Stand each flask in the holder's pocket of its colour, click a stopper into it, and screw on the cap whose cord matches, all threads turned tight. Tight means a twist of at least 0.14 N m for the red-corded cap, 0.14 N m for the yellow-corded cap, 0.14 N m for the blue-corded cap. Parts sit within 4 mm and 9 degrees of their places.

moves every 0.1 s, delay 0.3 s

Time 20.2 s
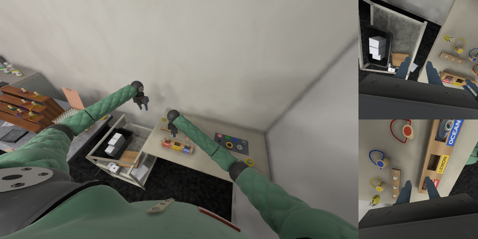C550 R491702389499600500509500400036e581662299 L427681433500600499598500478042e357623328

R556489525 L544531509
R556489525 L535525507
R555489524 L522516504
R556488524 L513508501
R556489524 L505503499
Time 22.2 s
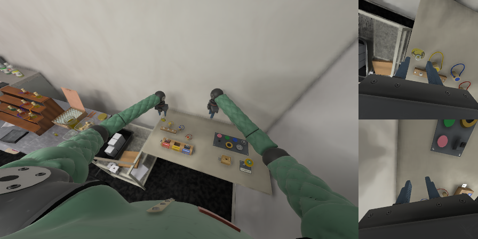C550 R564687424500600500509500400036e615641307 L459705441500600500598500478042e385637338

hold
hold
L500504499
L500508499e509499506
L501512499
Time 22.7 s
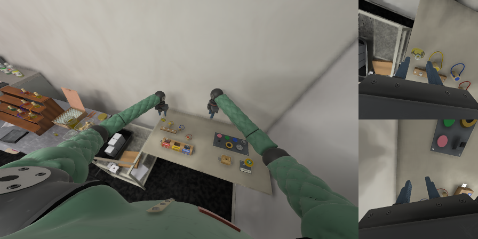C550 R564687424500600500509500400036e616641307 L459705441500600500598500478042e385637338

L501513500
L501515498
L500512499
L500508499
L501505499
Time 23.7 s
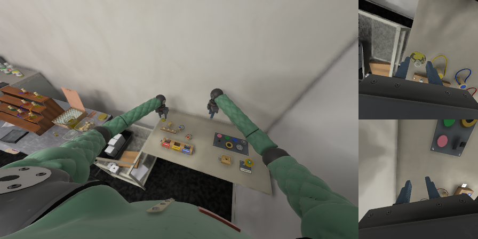C550 R564687423500600500509500400036e615641307 L459715441500600500598500478042e388639337

L501499499500500500460
hold
hold
hold
hold
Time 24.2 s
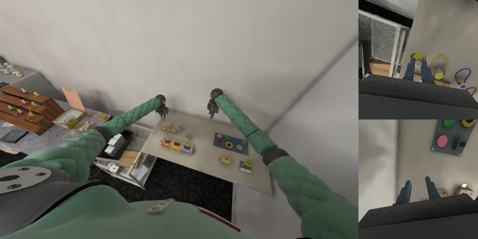C550 R564687424500600500509500400036e615641307 L459714441500600500598500478016e388639337

hold
hold
L500492499
L501482497
L506470489
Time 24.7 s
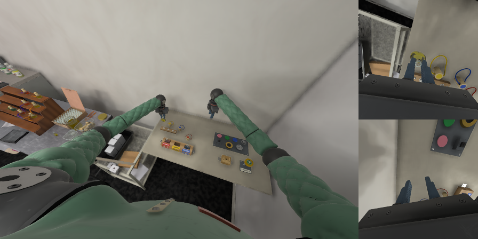C550 R564687424500600500509500400036e615641307 L459714441500600500598500478016e388639337

L511465477
L519470461
L527481448
L530492442e495509488
L531499440500501500500
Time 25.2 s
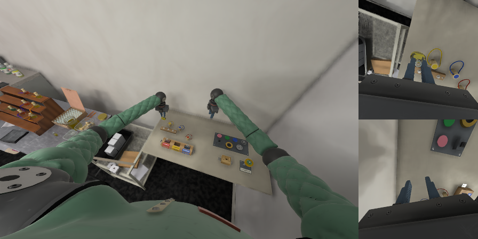C550 R564687423500600500509500400036e616641307 L462703436500600500598500478016e383638336

L531502440
L531504440
L531504439
L529504442
L527506447
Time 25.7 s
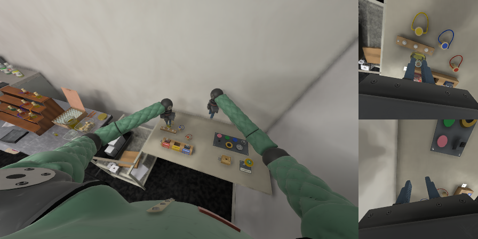C550 R564687424500600500509500400036e615641308 L477698406500600501597500478016e378643327

L522507456
L514507472
L507507486
L503504494
hold
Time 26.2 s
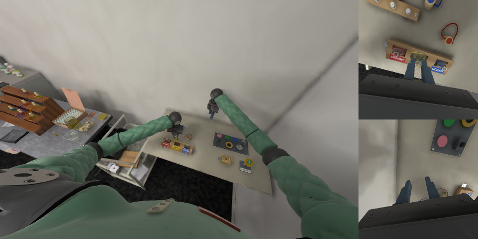C550 R564687424500600500509500400036e615641308 L492700377500600501597500478016e380652319

hold
L501500499
hold
hold
hold
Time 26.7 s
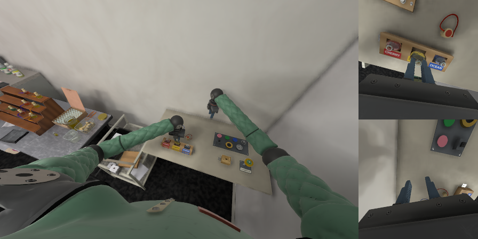C550 R564687424500600500509500400036e615641308 L494702374500600500597500478016e381653317

L500504499
L500509499
L500514498
L500517499e504501501
L499517499
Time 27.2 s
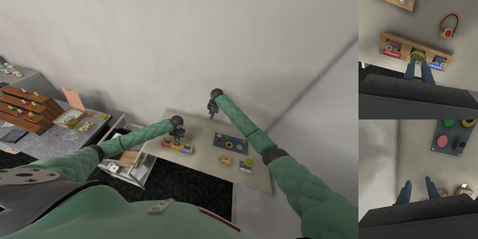C550 R564687424500600500509500400036e615641308 L494703374500600500597500478016e381653317

L500514499
L500511498
L500506499
hold
hold
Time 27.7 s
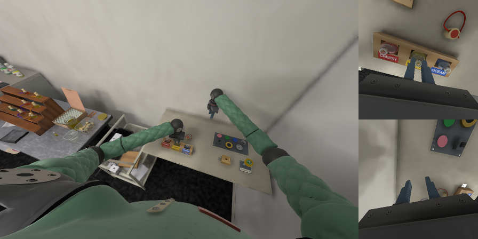C550 R564687424500600500509500400036e615641308 L494711373500600500597500478016e382655315

L501500499500500500520
hold
hold
hold
L500501499
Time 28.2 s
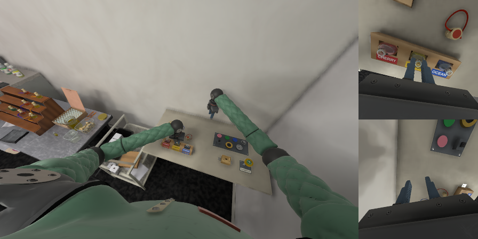C550 R564687424500600500509500400036e615641308 L494713373500600500597500478016e382655315

hold
hold
hold
L500493499
L500487500
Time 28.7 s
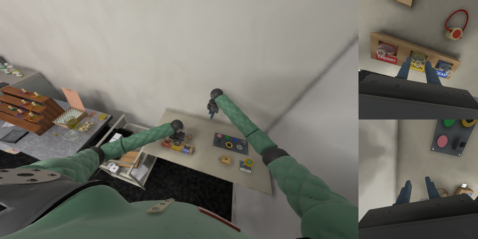C550 R564687424500600500509500400036e615641308 L494713374500600500597500478036e382655315

L498487508
L495492518500500500496
L491500532
L488507544
L486510551
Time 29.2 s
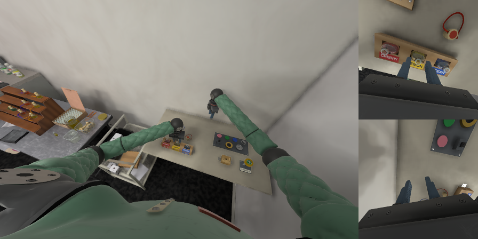C550 R564687424500600500509500400036e615641308 L494709375500600500597500478036e382654316

L486512550
L488511543
L491509532e512493516
L495505520
L497502510
